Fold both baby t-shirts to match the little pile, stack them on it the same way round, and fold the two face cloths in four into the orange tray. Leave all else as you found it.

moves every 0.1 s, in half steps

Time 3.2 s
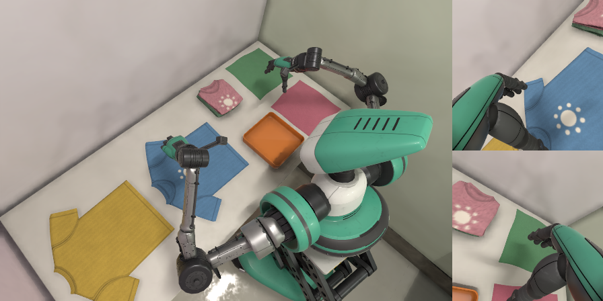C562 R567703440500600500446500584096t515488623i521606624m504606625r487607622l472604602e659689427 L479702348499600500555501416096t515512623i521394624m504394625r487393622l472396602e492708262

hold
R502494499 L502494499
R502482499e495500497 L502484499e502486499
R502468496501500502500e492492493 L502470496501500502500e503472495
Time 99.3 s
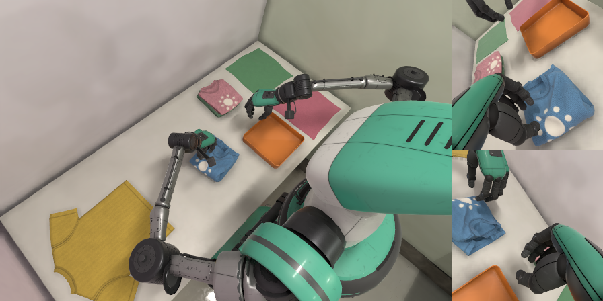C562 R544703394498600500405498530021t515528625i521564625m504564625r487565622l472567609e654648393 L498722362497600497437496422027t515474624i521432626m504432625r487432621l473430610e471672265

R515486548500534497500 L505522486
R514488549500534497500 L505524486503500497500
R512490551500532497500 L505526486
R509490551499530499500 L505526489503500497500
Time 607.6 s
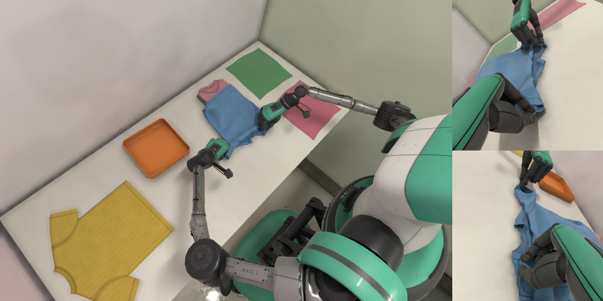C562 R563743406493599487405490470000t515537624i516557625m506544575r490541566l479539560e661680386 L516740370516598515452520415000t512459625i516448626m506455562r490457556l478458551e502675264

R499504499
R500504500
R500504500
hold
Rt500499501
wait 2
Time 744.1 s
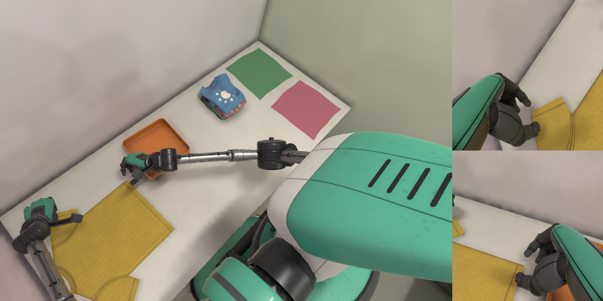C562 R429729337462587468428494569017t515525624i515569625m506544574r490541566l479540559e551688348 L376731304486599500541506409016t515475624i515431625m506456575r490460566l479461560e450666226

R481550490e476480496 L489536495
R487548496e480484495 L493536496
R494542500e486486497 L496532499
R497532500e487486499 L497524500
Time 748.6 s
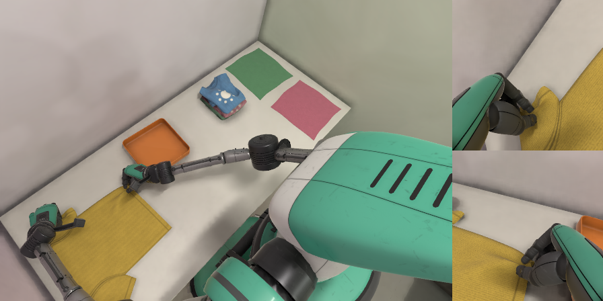C562 R426743333462586466429496570000t518537625i516555626m506543574r490541566l479540559e544682346 L374743303488599500543506410000t514461625i516446626m506456574r490460566l479461560e452671233

Rt498508499i501494499 Lt501493499i501507498
Rt497507499i501495498 Lt502491497i502510497m500500499r500500499
Rt497507499i501494498 L499508501t503478491i504522491m500500497r500500497l500500498
R499508501i500498500 Lt504468484i506532483l501500497
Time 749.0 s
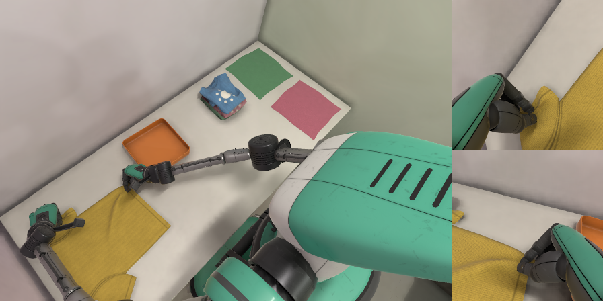C562 R426743333462586466429496570000t518540626i517551625m506543574r490541566l479540559e544682346 L374743303488599500543506410000t515461625i517447626m506456573r490460565l479461559e452671233

Rt499515494i502488495m500500499r500500498l500500499 Lt505465483i507534482m500500497r500500497
Rt500526488i504476489m500500497r500500497l500500497 Lt505466483m500500497r500500497l501499497
Rt502534482i507468482 Lm500500497r500500497
Rt501536483m500500497r500500497 Li507533482m500500497r500500497l500500498
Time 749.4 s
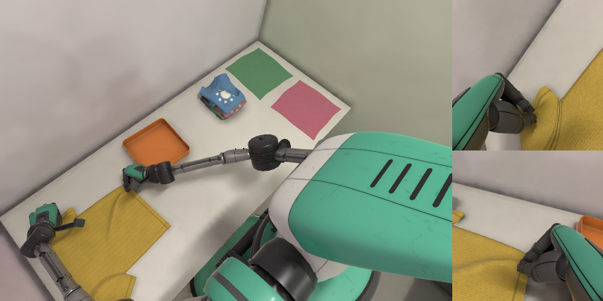C562 R426743333462586466429496570000t518541625i517549625m506544572r490541564l479540557e544682346 L374743304488599500543506410000t514460625i516447626m506456569r490460561l479460556e452671233

Ri506469482m500500497r500500497l501501498 Lm500500497r500500497l500500498
Rm500500497l501501498 Lm500500497l500500498
Rm500500497r500500497l501501498 Lm500500497r500499497l500499498
R500510500m500500497l500500498 Lm500500497l500499498
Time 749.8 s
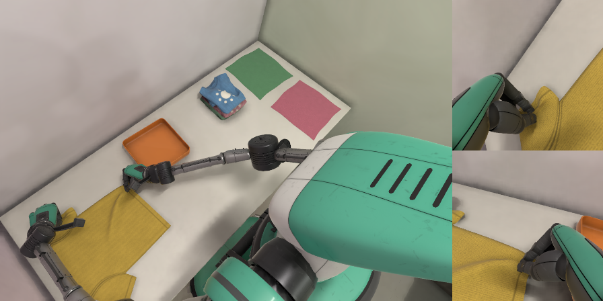C562 R426743333462586466429496570000t518541626i517549625m506544568r490541561l479541555e544682346 L374743304488599500543506410000t514460625i516447626m506456566r490460558l479460553e452671233

Rm500500497r500501497l500500498 Ll500499498
R500508500m500500497l500500498 Lm500499498r499499499
Rm500500497r500501498l500501498 L500508500l500499499
Rm500501498r500501498 Lr499499499
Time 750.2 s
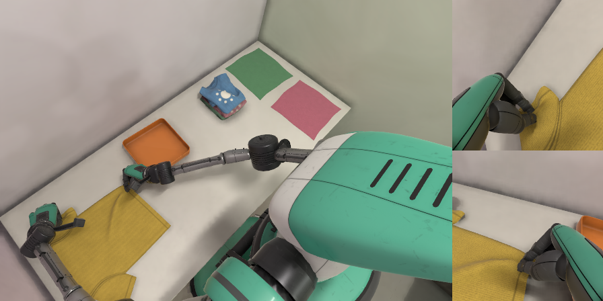C562 R426743333462586466429496570000t518541626i517550625m506544564r490542557l479541552e544682346 L374743304488599500543506410000t514460625i516447626m506455563r490458556l478458551e452671233

Rm500501498 Lr500498499
Rr499501499
Rr499501499
R499510501
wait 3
R500504500501500499500 L500502500501500499500
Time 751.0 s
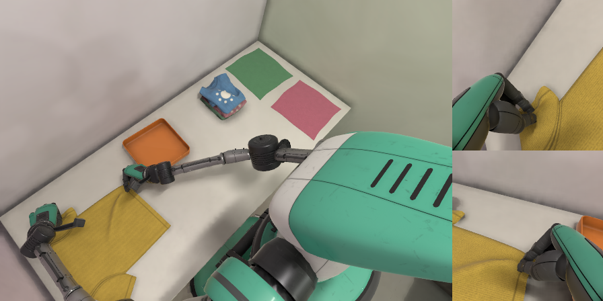C562 R426743333462586466429496570000t518541626i517550625m506545563r490543556l478542551e544682346 L374743303488599500543506410000t514460625i516447626m506455563r490457556l478458551e452671233

R500500500504500499500e497494506 L501498499
R500496500506500500500e497490509 L501494499503500500500
R500492500506500500500e496488510 L503488497504500501500
R501488499506500500500t502532485i506472484e497488509 L503486497504498501500
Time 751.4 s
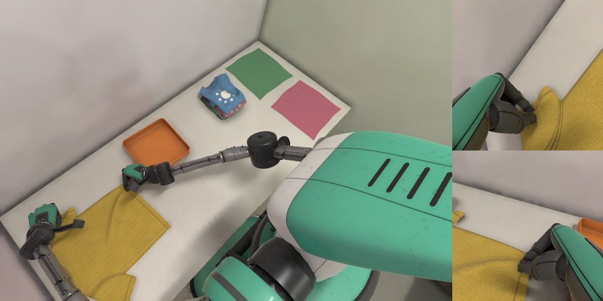C562 R426742333462587469429494570000t517541626i517550625m506545563r490543556l478542551e543681347 L374741303488599503543508410000t514460625i516447626m506455563r490457556l478458551e452671231

R501486499506500500500t501524490i504479490r500501499l500501499e496488510 L503486500
R500486497506500500500t500519493i503484493e497488509 L503486500503500500500
R500490500e497490509 L501488499504500501500
R500494500t500522492i504480491e497494506
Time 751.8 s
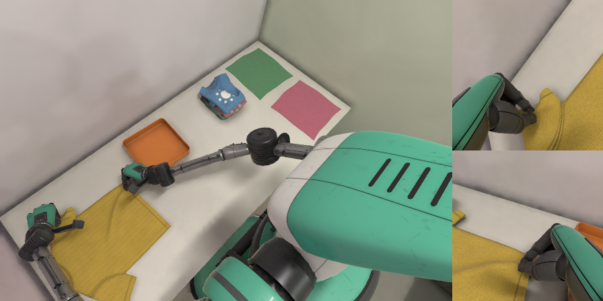C562 R426740332462588472429492570000t516542625i517551626m506545563r490543555l478543550e543679349 L375739303487599505544510411000t514460625i516447626m506455563r490457556l478458551e452670228

Rt501525490i505477489l500499500
Rt501528488i505474487
Rt500513495i502488496m500500502r500499502l501499502
Rt500514494i502487495m500500503r500499503l501499503
Rt500512495i502488496m500499504r500498504l501499503
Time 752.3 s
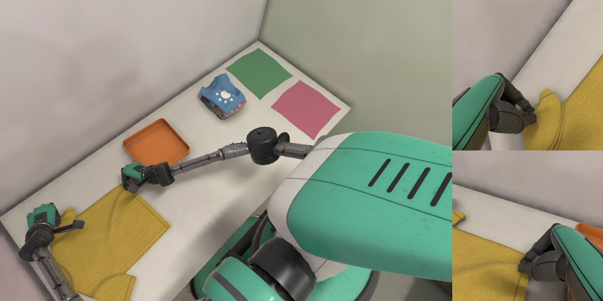C562 R426740333462588472429492570000t516541625i517550625m506545565r490542558l478541552e543678349 L375739303487599505544510411000t514460625i516447626m506455563r490457556l478458551e452670227

Rt499501499i500501500m500500501r500499501l501500501
Rt499501499m500499504r500499503l501499503
Rt499505498i501497499m500500504r500499503
Rt500506497r500500502l500500502
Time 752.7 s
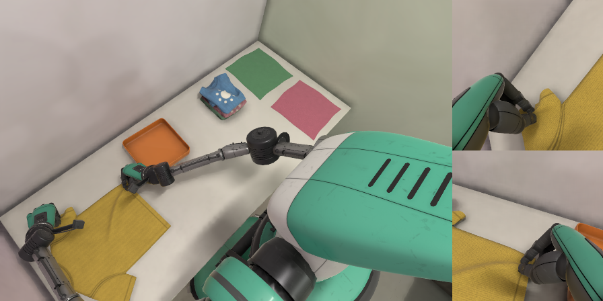C562 R426740333462588472429492570000t515541625i517553626m506544569r490541561l479540555e543678349 L375739303487599505544510411000t514460625i516447626m506455563r490457556l478458551e452670227

R500498500499500496500t500501499i501499500m500500502r500500502l500500502
R500498500497500492500t500490500i499510501m500500503r500500502
R500498500496500490500t499482500i498518500m500500504r500498503l501498503
R500500500496500493500t499482500i497522501r500499503
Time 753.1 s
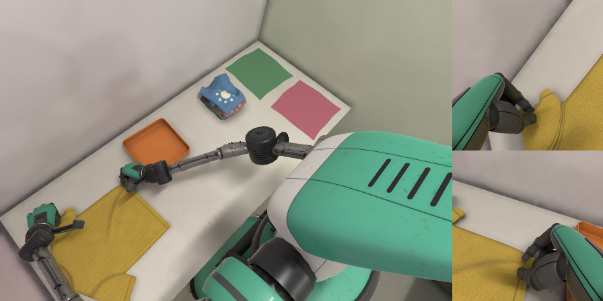C562 R426740332467589470429497570009t515530625i516564626m506544573r490540564l479539558e541677349 L375739303487599505544510411000t514460625i516447626m506455563r490457556l478458551e452670227

R499500501497500494500i499512499r500500502l500500502
R500502500499500496500t500495500r500500502 L501498499
Rr500500501
hold
Rt500501500
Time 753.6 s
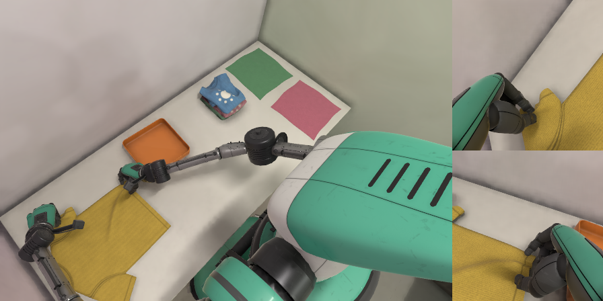C562 R426741332469590469429500570021t515522624i515572626m506544574r490540566l478539559e540676348 L375739303487599505544510411000t514460625i516447626m506455563r490457556l478458551e452670227

hold
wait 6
R499504501
R499506501
R499508499
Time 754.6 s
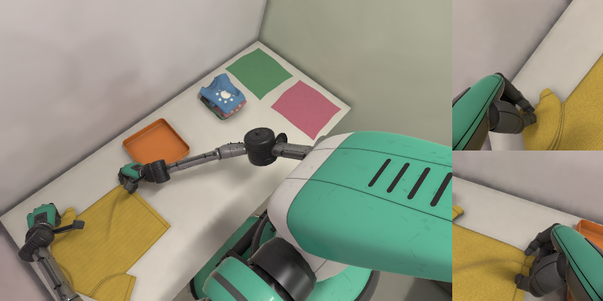C562 R426741333469590469429500570021t515522624i515572626m506544574r490540566l478539559e540676348 L375739303487599505544510411000t514460625i516447626m506455563r490457556l478458551e452670227

R499508499
hold
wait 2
R500500500
R499502499
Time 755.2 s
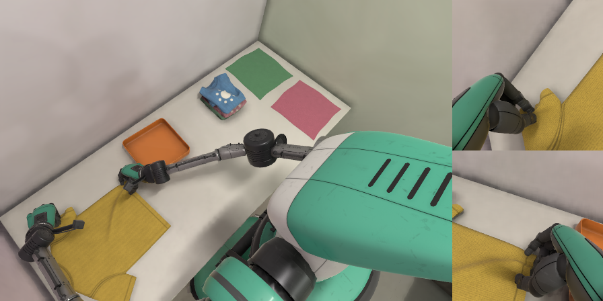C562 R426742333469590469429500570021t515522624i515572626m506544574r490540566l478539559e540677347 L375739303487599505544510411000t514460625i516447626m506455563r490457556l478458551e452670227

R500504497i499499500
R500506497
R499506499i500499500
R499506499
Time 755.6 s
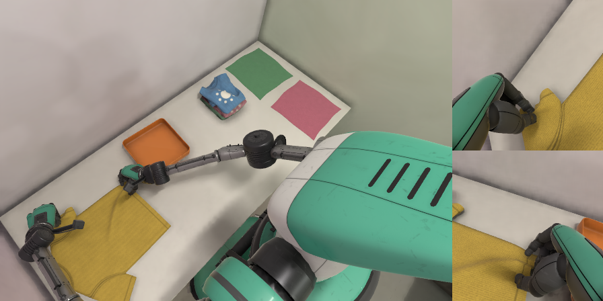C562 R425743332469590469429500570020t515523624i515571626m506544574r490540566l478539559e539677345 L375739303487599505544510411000t514460625i516447626m506455563r490457556l478458551e452670227

R499508499
hold
hold
R500506500
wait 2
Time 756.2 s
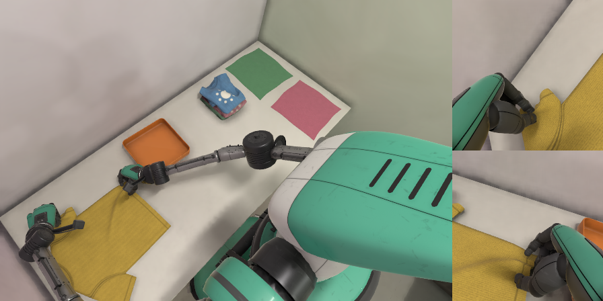C562 R425743332469590469428500570020t515523624i515571626m506544574r490540566l478539559e539677345 L375739303487599505544510411000t514460625i516447626m506455563r490457556l478458551e452670227

Rt500504500i500494500
hold
Rt500505500
Rt499504500i500494500
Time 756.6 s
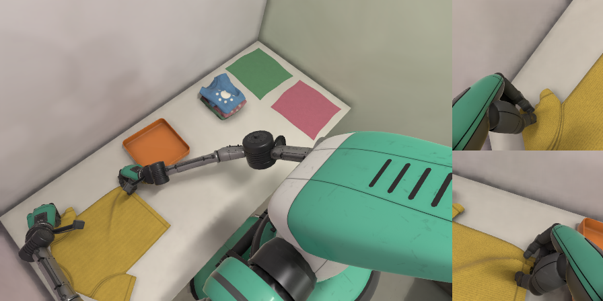C562 R425743332469590469428500570014t516526624i516566626m506544574r490540566l478539559e539677345 L375739303487599505544510411000t514460625i516447626m506455563r490457556l478458551e452670227

R501508499t499504500i500494500
Rt499504500i500494500
R501508499500500497500t499505500i500494500
Ri500494500
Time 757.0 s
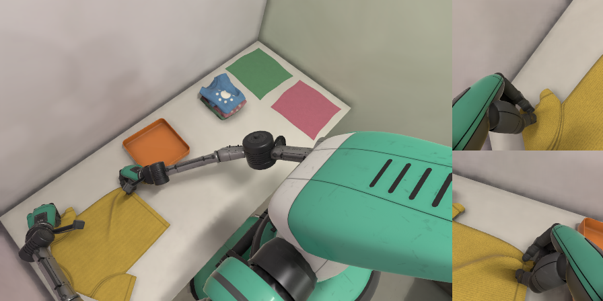C562 R425743332469590469428500570006t516530625i516559626m506544574r490540566l478539559e539677345 L375739303487599505544510411000t514460625i516447626m506455563r490457556l478458551e452670227

Rt499505500i501494500
Rt499505500i501493500
Rt499505500i501494499
Rt498506500i500494499
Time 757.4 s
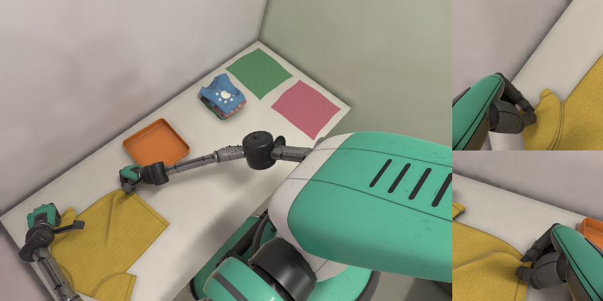C562 R425744332470590469428500570000t517534625i517552626m506544574r490540566l478539559e539677344 L375739303487599505544510411000t514460625i516447626m506455563r490457556l478458551e452670227

Rt498506500i500495499
Rt498507499i501495498
Rt498509497i501492497
R500508503t500521492i504481492m500500498r500501498l500500498
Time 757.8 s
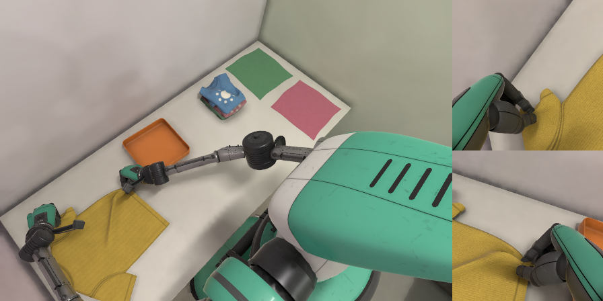C562 R425743331470590468428500570000t517536625i517552626m506544574r490540566l478539559e539677345 L375739303487599505544510411000t514460625i516447626m506455563r490457556l478458551e452670227

Rt502531486i506470485m500500497r500500497
Rt502534484i507468483m500500497l501500497
Rm500500497r500500497
Rt502535483i506469482m500500497r500500497l501501498
Rm500500497l501501498
Rm500500497r500500497l500500498
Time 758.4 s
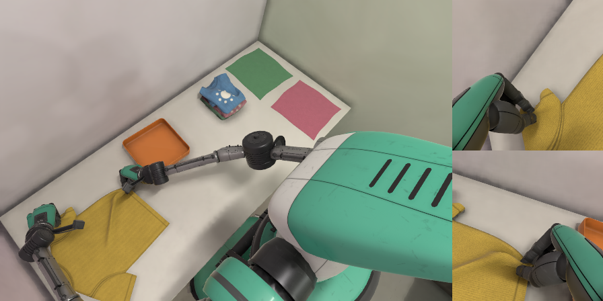C562 R425744332470590468428500570000t517535625i517550625m506544568r490540561l479540555e538677344 L375739303487599505544510411000t514460625i516447626m506455563r490457556l478458551e452670227

R500508500m500500497l500500498
Ri506469482m500500497r500501497l500500498
Rm500500497l500501498
Rm500500497r500501498l500501498
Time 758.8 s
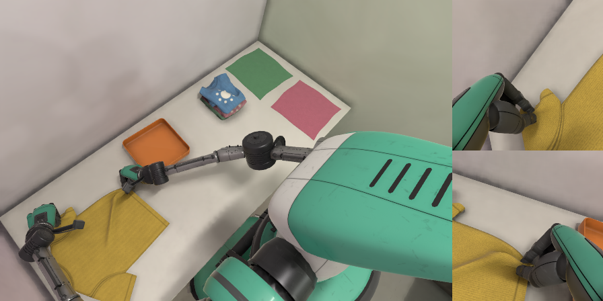C562 R425744332470590468428500570000t517535625i517550625m506544564r490541558l479541552e538676344 L375739303487599505544510411000t514460625i516447626m506455563r490457556l478458551e452670227

Rm500501498
R501508501r499501499l500501499
hold
hold
Rr500501499
hold
Rr500501499
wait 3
R501504501501500501500 L500494500500498500500
R503502500506500503500 L503488497501496501500
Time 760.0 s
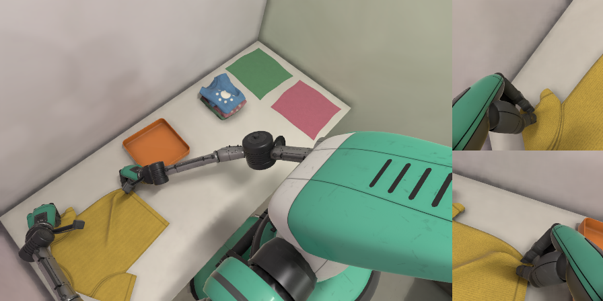C562 R425743332470590469428500570000t517535625i517550625m506545563r490543556l478542551e539677345 L375738303487599505544510411000t514460625i516447626m506455563r490457556l478458551e452670227

R503498500507502504500 L504480493503496506500
R506494500509502505500 L508476491504496507500
R506492500509500505500 L511470488504494507500
R507490498510500507500t501528489i505476488m500500499 L515470487506492506500
